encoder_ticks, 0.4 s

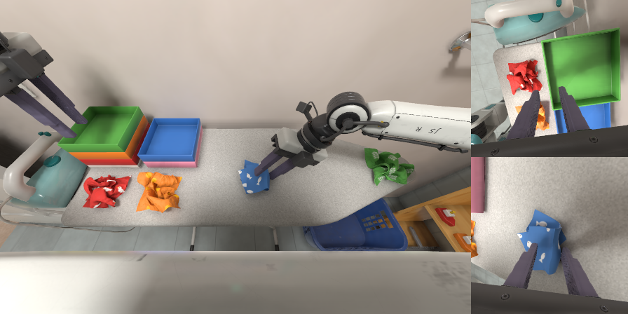R joints 84 53 -95 121 -88 60 -115, 380 -93 918, 1 44 -90, 0 -90 -44, 45. L joints 114 70 -96 101 -79 105 -58, 420 390 1078, 0 0 -100, 100 -1 0, 36. Torso joints 385. Base. Head 0 55. Camera 142 0 1343, 57 0 -82, 0 -100 0
3005,2649,968,3424,1049,2725,743,45,3340,2847,958,3199,1150,3238,1384,36,385,0,0,2048,2049,2673

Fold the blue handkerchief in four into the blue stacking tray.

3037,2672,998,3436,1098,2764,732,50,3340,2846,958,3198,1150,3238,1383,36,385,0,0,2048,2048,2672
